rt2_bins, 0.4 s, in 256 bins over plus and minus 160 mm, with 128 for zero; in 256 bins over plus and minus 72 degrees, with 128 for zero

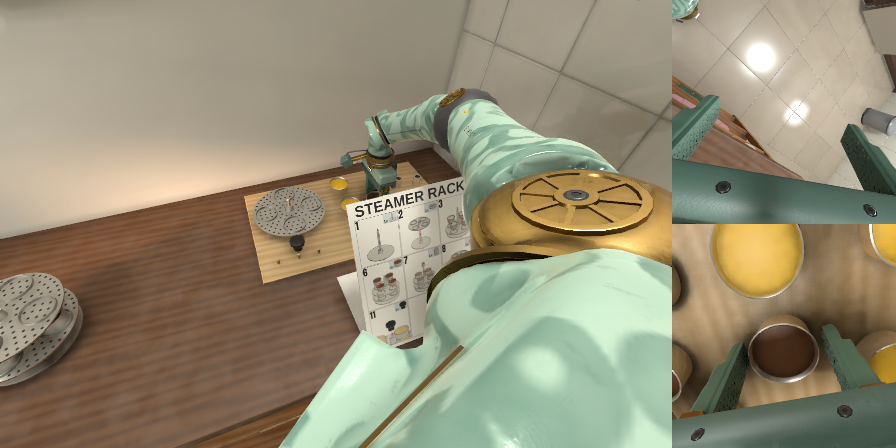R 391 -658 35, -1 0 -100, 84 -55 0, 66. L 350 208 328, -19 48 -86, 4 88 48, 110. Base. Head -53 46. Camera 88 -65 609, 42 -56 -72, -80 -60 0

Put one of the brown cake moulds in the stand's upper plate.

0 128 128 130 128 128 128 139 128 128 128 128 128 128 0 128 128 128 128 128
